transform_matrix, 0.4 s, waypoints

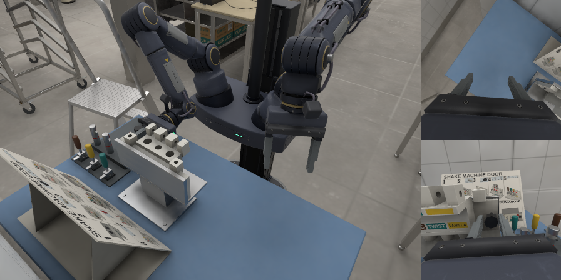R 558 -72 130, 100 0 -1, 0 -100 4, 35. L 496 367 267, 29 17 -94, 50 -86 0, 80. Base. Camera 942 491 710, -60 -45 -66, -60 80 0
right matrix: 0.005 0.000 1.000 0.558 0.035 -0.999 0.000 -0.072 0.999 0.035 -0.005 0.130; gripper: 0.035
left matrix: 0.813 0.503 0.292 0.496 0.473 -0.864 0.171 0.367 0.338 -0.001 -0.941 0.267; gripper: 0.080
base: 0.000 0.000 0.000

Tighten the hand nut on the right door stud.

right matrix: 0.004 0.004 1.000 0.558 0.477 -0.879 0.002 -0.073 0.879 0.477 -0.005 0.129
left matrix: 0.813 0.503 0.292 0.496 0.473 -0.864 0.171 0.367 0.339 -0.001 -0.941 0.267
